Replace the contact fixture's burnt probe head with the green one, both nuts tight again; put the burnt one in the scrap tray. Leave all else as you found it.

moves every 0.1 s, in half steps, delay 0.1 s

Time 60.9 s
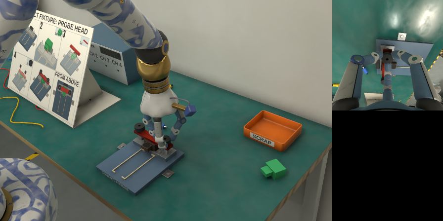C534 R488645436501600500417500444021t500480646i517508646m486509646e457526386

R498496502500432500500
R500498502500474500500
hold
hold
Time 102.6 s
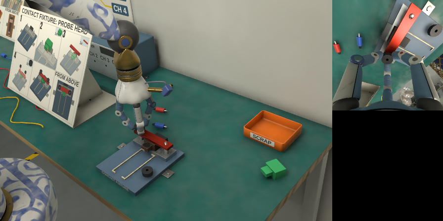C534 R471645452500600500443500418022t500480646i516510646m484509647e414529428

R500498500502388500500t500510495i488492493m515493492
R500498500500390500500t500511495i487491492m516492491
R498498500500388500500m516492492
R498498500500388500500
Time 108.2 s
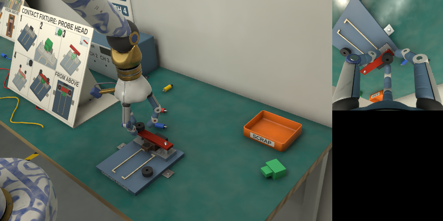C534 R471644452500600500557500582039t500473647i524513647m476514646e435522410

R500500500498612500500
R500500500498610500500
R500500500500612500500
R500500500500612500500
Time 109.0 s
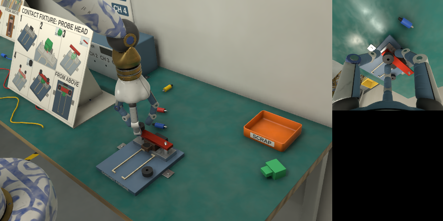C534 R471644452500600500575500434039t500473647i524513647m476514646e423524420

R500500500500612500500
R500500500500614500500
R500500500498614500500
R500500500498614500500
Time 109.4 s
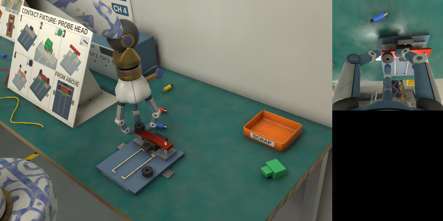C534 R471644452500600500501500400039t500473647i524513647m476514646e418527425

R500500500498612498500
R500500500500612498500
R498500500500614500500
R500500500500586500500
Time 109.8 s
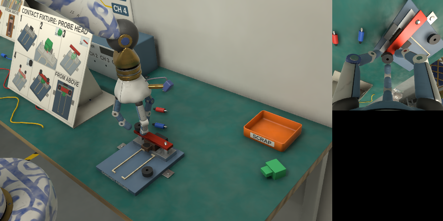C534 R471644452500600500426500432039t500473647i524513647m476514646e411531431

R500500500500542500500
hold
hold
R500498500500500500500
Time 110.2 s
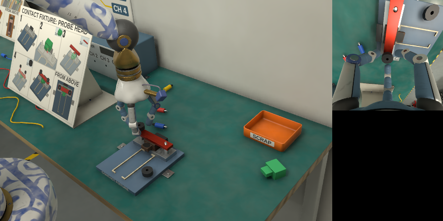C534 R471644452500600500410500456039t500473647i524513647m476514646e410532432

hold
hold
R500502500t500505500i495498500m504497500
hold
R500500500500498500500t500505500m504497500
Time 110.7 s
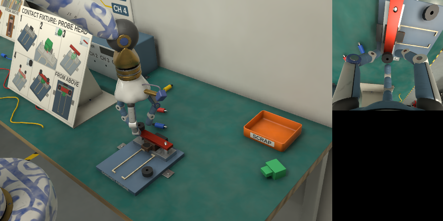C534 R471644452500600500410500457035t500475647i522513647m478513647e410532432

R500500500500496500500t500505500i496497500m504498500
R500500500500492500500t500505500i496497500m504498500
R500500500500486500500t500500499i496497500m504498500
R498500500500468500500t500499500i499500500m504498500
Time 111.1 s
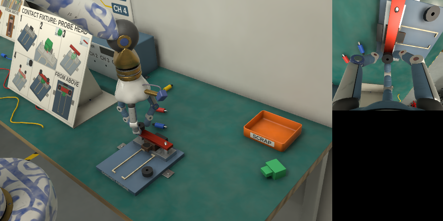C534 R471644452500600500412500453025t500479647i518510647m482510647e410531431

R498500500500446500500t500504499i496498499m503499499
R500498500500420500500t500510497i491495495m507496496
R500498500500400500500t500514495i487491493m511494494
R500498500500390500500t500514494i485489491m514492492
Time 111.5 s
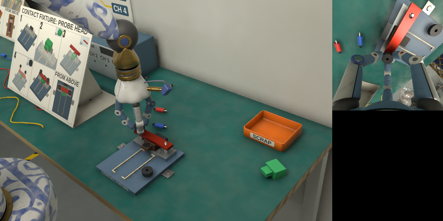C534 R471644452500600500443500418023t500480647i516511647m484509646e414528428

R500498500500388500500
R500498500500388500500
R500498500500388502500i486488491
R500498500502390502500
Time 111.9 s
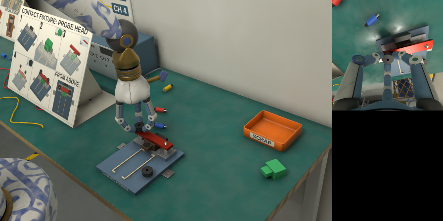C534 R471644452500600500532499405022t500481647i516511647m484509646e420525423

R500498500502388500500
R498498500500388500500
R498498502500388500500
R498498502500388502500
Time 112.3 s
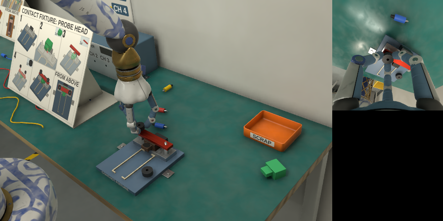C534 R471644452501600500587499451022t500481647i516511646m484509646e426523418

R498498500500388502500
R498498500502388502500i487487492
R498498502502390502500
R498498502500388500500
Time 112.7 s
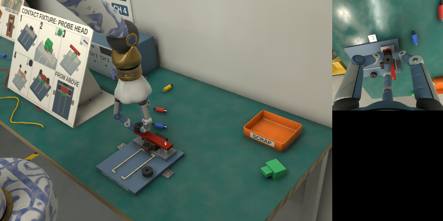C534 R471644452500600500595500531022t500481647i516511646m484509646e432522413

R498498502500388500500
R498498500500388500500
R498498500500388502500
R496498499500388502500
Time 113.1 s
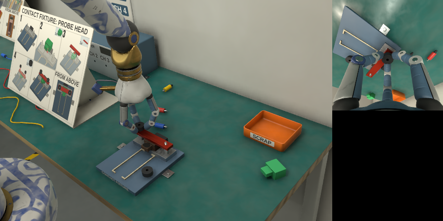C534 R472644452501600500540500592022t500481647i516511646m484509646e438522408

R496498499502388502500i488486492m515493492
R496498499502388502500
R498498500500388500500e519504483
R498498500500388500500
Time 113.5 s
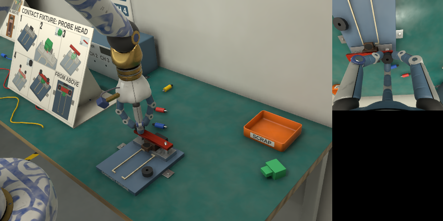C534 R472644452500600500459500591022t500481647i516510646m484509646e443523404

R496498499500388500500
R498498498500390500500
R498498498500388500500
R498498498500388502500
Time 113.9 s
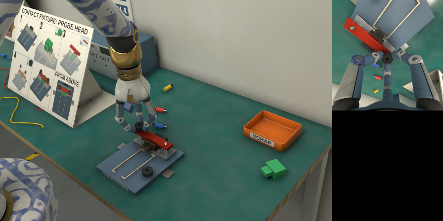C534 R471644452501600500405501531022t500480647i517509647m485509646e449524399

R498498498500390502500i487489492m513493493
R498498500502390500500
R500498500502390500500
R500498500502388500500
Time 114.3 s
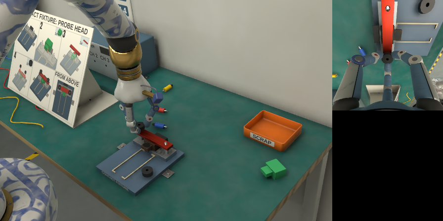C534 R471644452500600500413500451022t500480647i517509647m485509646e455527394

R500498500500396500500m512492494
R500498500500434500500
hold
hold
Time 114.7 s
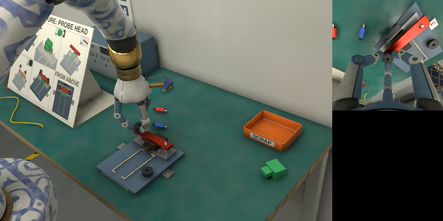C534 R471644452500600500456500410022t500481647i517509647m485509646e459530391

hold
Rt500507497i493494496m506496497
R500498500500508500500t500500501i499500500m500499500
R500498500500526500500t500499500i501500500m499500500
R500498500500548500500t500498500i501500500m499501500
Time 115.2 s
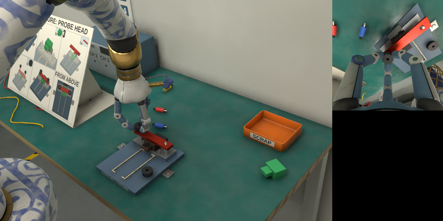C534 R471644452500600500452500412024t500480648i518510647m484510647e458529391

R500498500500576500500t500498499i501501499m498501499
R500500500500600500500t500497499i502502499m498501499
R500500500500610500500t500494500i505504500m493503500
R500500500498614500500t500495500
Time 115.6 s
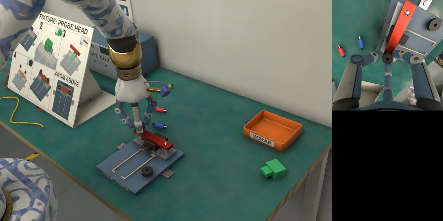C534 R471644452500600500410500456029t500477647i520511646m482511646e453526395

R500498498498614502500i503502500
R500498500500612500500
R500500500500612500500m499500500
R498500500498614500500
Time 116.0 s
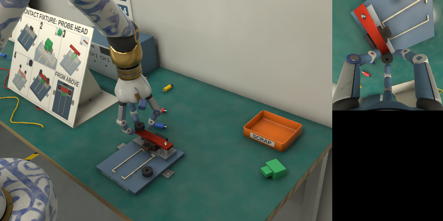C534 R471644452500600500407500537039t500472647i524513647m476514647e447524400

R500500500498614500500
R500498500500612500500
R500498500500612500500
R500500500498614500500
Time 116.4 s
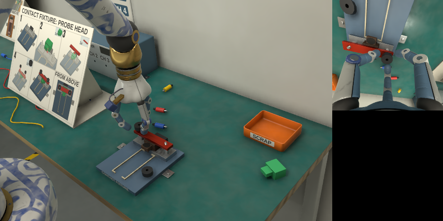C534 R471644452500600500466500594039t500472647i524513647m476514647e441522405

R500500500498612500500
R500500500500610500500
R500500498500612500500
R500500500500612500500
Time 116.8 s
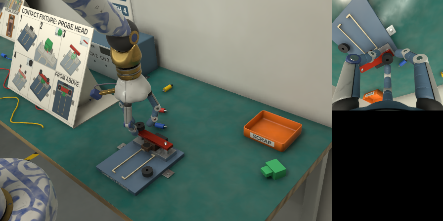C534 R471644452500600500557500582039t500472647i524513647m476514647e436522410

R500500500500612500500
R500500500498614500500
R500500500498612500500
R500500500500614500500
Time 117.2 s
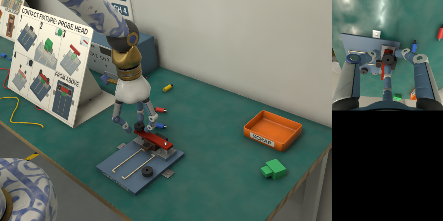C534 R471644452500600500597500523039t500472647i524513647m476514647e430522415

R500498498500612500500
R500498498498614500500
R500500500498612498500
R500500502500612498500
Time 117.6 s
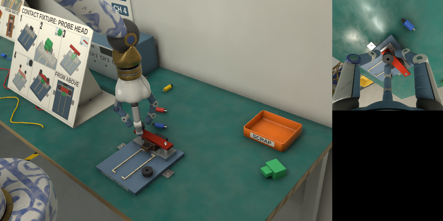C534 R471644452500600500582500442039t500472647i524513647m476514647e424524420

R498500500500612500500
R500500498500612500500
R500500500498612500500
R500500500498614500500
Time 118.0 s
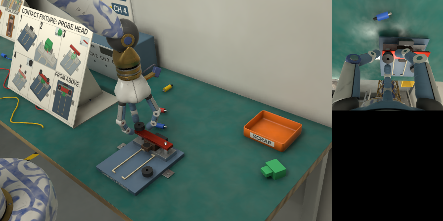C534 R471644452500600500512500401039t500472647i524513647m476514647e418526425

R500498500498612498500
R500500500500612498500
R500500500500612500500
R500500500500604500500
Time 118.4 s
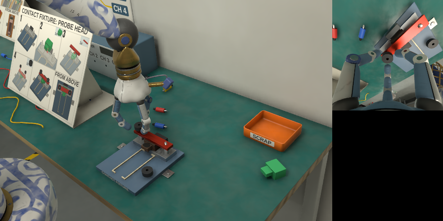C534 R471644452500600500434500425039t500472647i524513647m476514647e412530430

R500500500500566500500
R500500500500524500500
hold
hold
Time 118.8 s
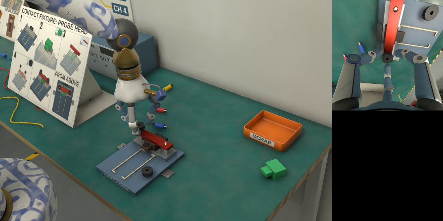C534 R471644452500600500410500457039t500472647i524513647m476514647e410532432

Rt500503500i498499500m502499500
R500502498t500505500i496498500m504498500
R500502498500498500500t500505500i496498500
R500500500500496500500t500505500i496498500m504498500
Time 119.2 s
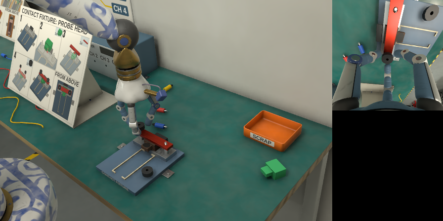C534 R471644452500600500410500456032t500477647i521512647m479512647e410532432

R500500500500492500500t500505500i496498500m504497500
R500500500500486500500t500505500i496498500m504497500
R500500500500468500500t500500499i496498500m504497500
R500500500500446500500i496498500m502499500
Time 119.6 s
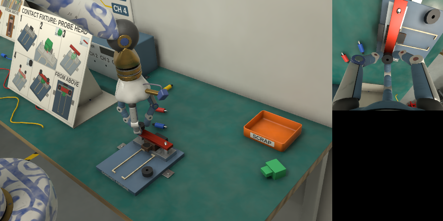C534 R471644452500600500417500445025t500479647i518510647m482510647e411531431

R500500500500420500500t500505498i497498498m504499498
R500498500500400500500t500511496i492494495m510496495
R500498500500392500500t500515495i487490492m515493492
R500498500500390500500i486489492m515492492
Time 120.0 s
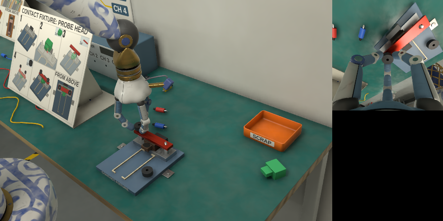C534 R471644452500600500471500404022t500481646i516511646m484509646e416528427

R500498498500388502500
R500498498500388502500
R500498500502388500500
R500498500502388500500
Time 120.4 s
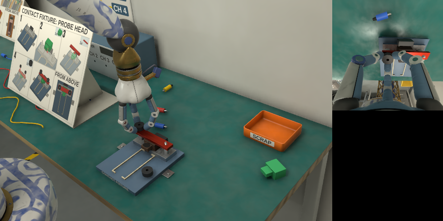C534 R471644452500600500552500414022t500481647i516510646m484509646e422524421

R500498500500390500500
R500498500500388500500
R500498500500388502500
R500498500500388502500
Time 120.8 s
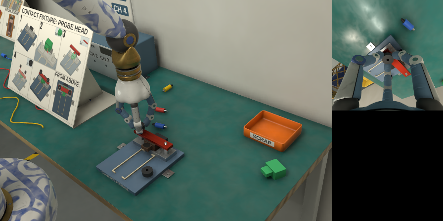C534 R471644452500600500598500481022t500482647i516511646m484510646e428523416

R500498500502390500500
R498498500502390500500i487488492
R498498500500388500500
R500498500500388500500
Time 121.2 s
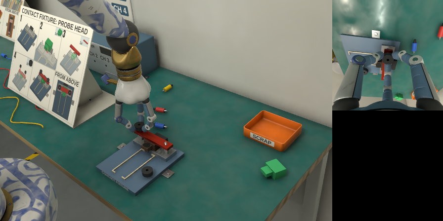C534 R471644452500600500574500567022t500482647i516510646m484510646e434522411

R498498500500388500500
R498498500500390502500
R498498500500390502500
R498500500502388500500
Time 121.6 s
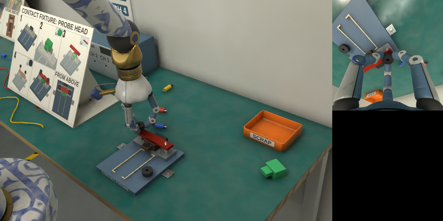C534 R472644452500600500511500599022t500481647i516510646m484510646e439522407

R498500500502388500500
R498498500500388500500
R498498500500388500500
R498498500500388500500
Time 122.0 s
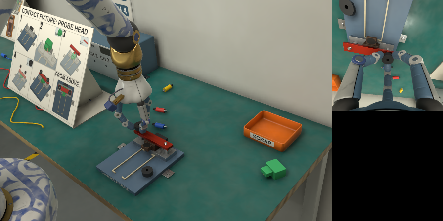C534 R472644452500600500433500574022t500481647i517510646m484509646e445523402

R498496500500390500500
R498496500500388502500
R498496498500388502500
R502496500502388500500t500513494m512491493e522508480
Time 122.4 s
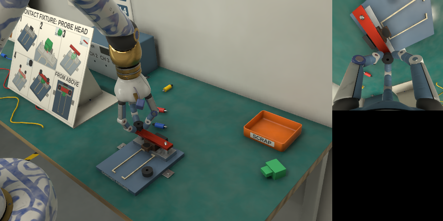C534 R471643452500600499400500501022t500481647i517509646m485510646e451525397

R500498500502388500500
R498498500502388500500
R500498498502388500500
R500498500500396500500
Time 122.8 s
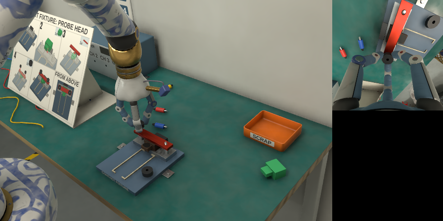C534 R471643452500600500433500426022t500481647i517509646m485510646e456527392

R500500500500436500500
R500500500
Ri485491492m511490494
hold
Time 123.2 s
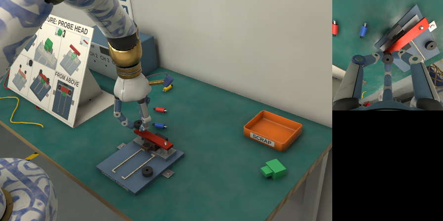C534 R471643452500600500456500410022t500481647i517509646m485509646e458529390

R500498500500500500500
R500490500
R500484500500504500500
R497482495500524500500
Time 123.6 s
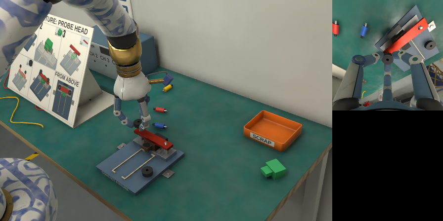C534 R471641452500600500455500411022t500481647i517510646m484509646e458528390

R491486492500548500500
R486494487500574500500
R482502485498592500500i486489492
R483504483498600500500
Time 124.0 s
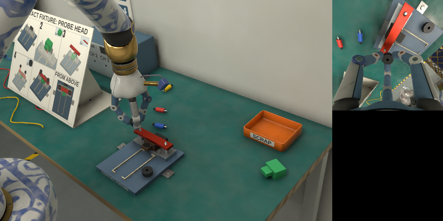C534 R468640449500600500413500451022t500481647i517510646m484509646e452523391

R483506483500604500500
R483508483500604500500
R483508483498606502500
R483508483498604500500
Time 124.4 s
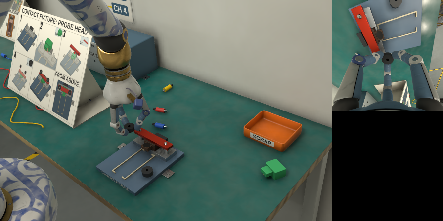C534 R465641446500600500402500518022t500481647i517509646m484509646e445519395

R483510483498604500500
R481510482500604500500
R483510483500602500500
R483512483498604500500
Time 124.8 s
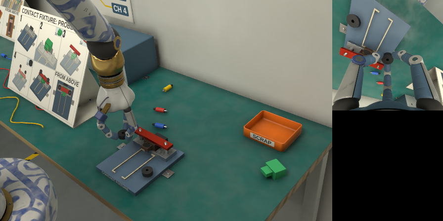C534 R461644442500600500442500581022t500481647i517509646m484509646e438517398

R483516483498604500500
R483520483500598500500
R486524485500584500500
R492534490500554500500
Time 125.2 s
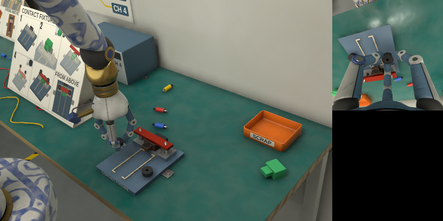C534 R458648439500600500509500600022t500481647i517509646m484509646e433517403

R494540497500526500500
R498534498
R500522498500502500500
R500510500
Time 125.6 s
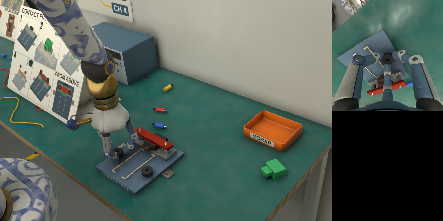C534 R457655438500600500521500598022t500481647i517509646m484509646e436520407

hold
hold
Rt500507497i493494496m506496497
Rt500501500i499500500m501500500
Rt500499500i501500500m499500500
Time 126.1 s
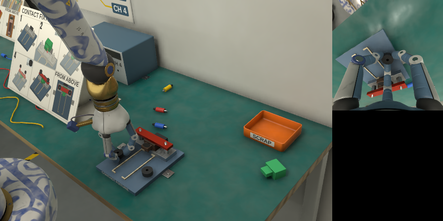C534 R457655438500600500521500598023t500480647i517510646m484510646e436520407

R498500500t500498500i501501500m499500500
R498488500t500498500i502501500m498501500
R502472502500500500500t500497500i502501500m498501500
R516452511500512500500t500492500i507504500m493504500
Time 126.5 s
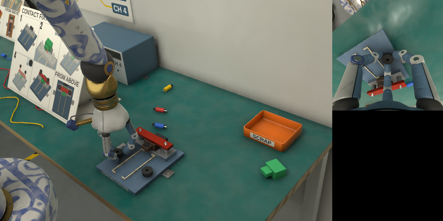C534 R457652438500600500521500598028t500478647i519511647m481510647e434519406

R532442524500526500500t500491499i508504500m492505500
R554448540500544500500
R566464552500556500500
R564482550500554500500
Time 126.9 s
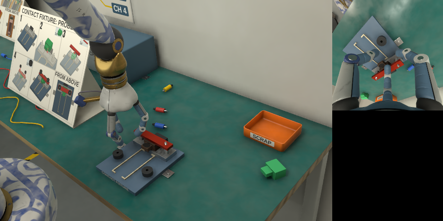C534 R467642446500600500549500587045t500469646i526515647m474515647e433518405

R552494540500544500500
R532504524500528500500
R516510513500514500500
R507508505500506498500
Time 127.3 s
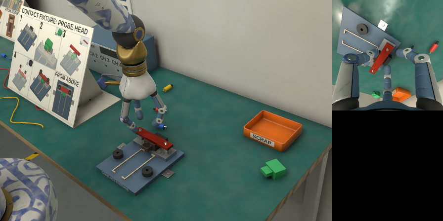C534 R475642452499600500568501574046t500469646i527515647m474515647e436522410

R502504500
hold
hold
hold
Rt500492500i497498501m503498501
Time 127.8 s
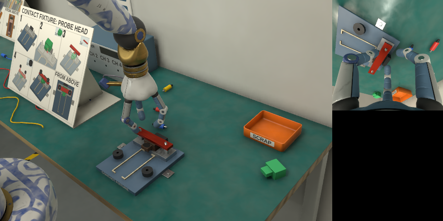C534 R475643452500600500568500573046t500469646i527515647m474515647e436522410

hold
Ri497498501m503498501
Ri497498501m503498501
Ri496498501m503498501
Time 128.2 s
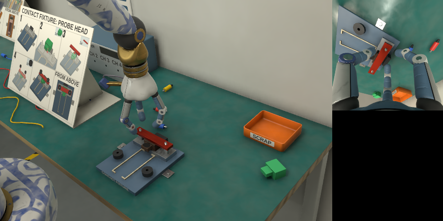C534 R475643452500600500568500573046t500461646i523513648m477513648e436522410

Ri496498500m504498500
Ri495497499m505497499
Ri494497499m505497499
Ri494497499m505497499
